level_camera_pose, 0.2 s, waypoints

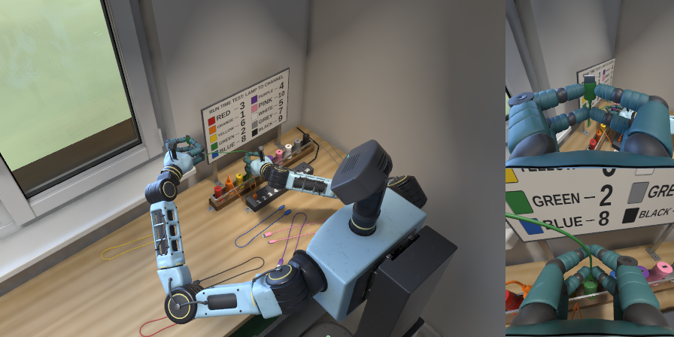R -30 1144 1214, -47 34 81, 87 2 50, 0, tips 18 -3 132, 19 7 133, -19 10 132, -19 -6 132. L -207 859 995, 27 0 96, 96 0 -27, 10, tips 19 13 108, 19 -13 108, -19 -6 109, -19 7 109. Base. Camera 1294, -1 70 71, 100 2 0
R492786553453534581587502550000t500500500i500500500m500500500r500500500 L448715499527500596596500473010t500500500i500500500m500500500r500500500 B500500500

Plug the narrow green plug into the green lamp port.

R492787554t500507497i500487494m500488495r500511495 L448715499527500596596500473000t500499499i500503498m500505497r500495497
